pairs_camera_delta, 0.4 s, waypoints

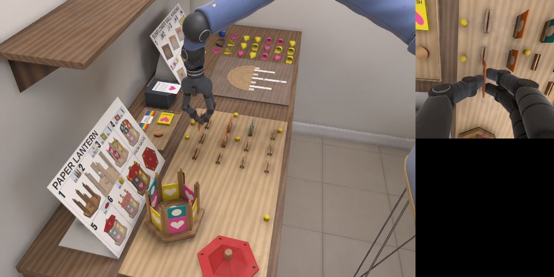R -29 -78 1347, 7 78 62, 98 6 -18, 0, tips 0 -11 176, 15 9 177, -15 9 178. Base. Camera 1742, 1 -77 -64

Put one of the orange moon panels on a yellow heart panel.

position x=-40 y=+41 z=-134 rotation rx=-0.5 ry=-13.1 rz=-10.9 thumb thumb_x=+0 thumb_y=+12 thumb_z=-6 index index_x=+0 index_y=-10 index_z=-4 middle middle_x=+0 middle_y=-9 middle_z=-4 | base forward=+0 left=+0 turn_left=-0.1
